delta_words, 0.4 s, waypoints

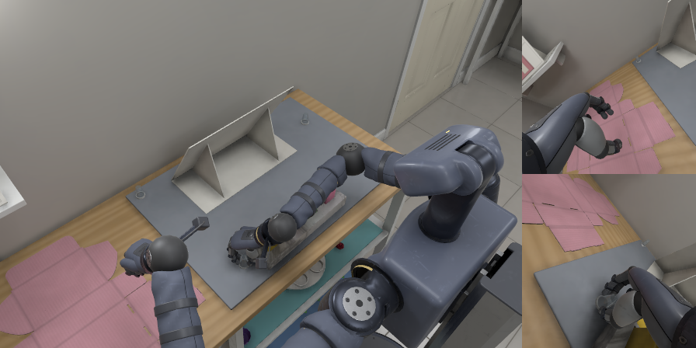R -45 1092 659, 0 100 0, -94 0 35, 19, tips 15 28 124, 24 61 125, 6 62 125, -10 40 65, -22 39 59. L -235 872 497, 0 100 1, 77 0 -64, 48, tips 15 -15 125, 24 -78 126, 6 -78 125, -10 -41 66, -21 -39 59. Base. Camera 1985, 0 74 67, 100 -1 0

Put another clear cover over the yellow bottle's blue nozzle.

R up 22 close 16t501511498i499495499m500495498r500500496l501501496 L right 0 close 1t500500500i500500500m500499500r500500500l500500500
